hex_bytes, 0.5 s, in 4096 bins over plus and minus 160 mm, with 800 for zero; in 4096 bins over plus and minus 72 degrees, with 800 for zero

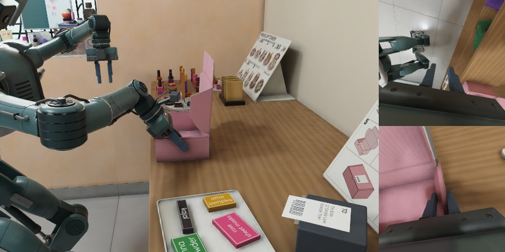R -28 411 902, 62 78 6, 11 -1 -99, 23. L -330 295 1265, 2 99 -15, 99 0 12, 30. Base. Camera 1259, -1 36 93, 100 3 0

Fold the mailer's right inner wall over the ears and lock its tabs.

7C281D8107FC7D380AE999007547AE7FF7DB7FDB9B800800800
